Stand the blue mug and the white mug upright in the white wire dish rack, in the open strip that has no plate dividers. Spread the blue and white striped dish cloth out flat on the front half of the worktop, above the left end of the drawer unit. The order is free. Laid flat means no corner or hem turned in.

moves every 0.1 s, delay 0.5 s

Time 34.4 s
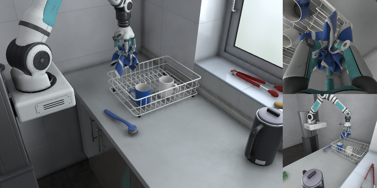C534 R481660581500600501478499597022t500476646i517494646m510514646r490514646l484495646e435537512

R529499455
R529498455500499500500
R528499454
R528501454
R529503454499500499500
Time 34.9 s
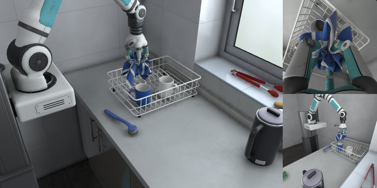C534 R497659557500600501478499597022t500476646i517494646m510514646r490514646l484495646e440533500

R529505454
R529507455
R528510456
R527514457
R527516457
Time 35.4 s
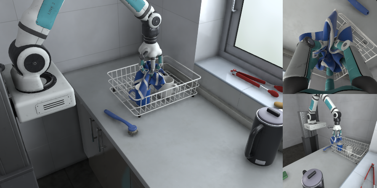C534 R512660533499600501477499597022t500476646i517494646m510514646r490514646l484495646e446532491

R527519458
R527520458
R526521459
R525521459
R525521459
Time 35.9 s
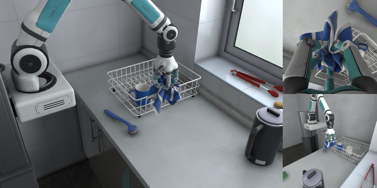C534 R528665508500600500477500597022t500476646i517494646m510514646r490514646l484495646e455535483

R522522460
R513523464
R501524470
R489525476
R481526481
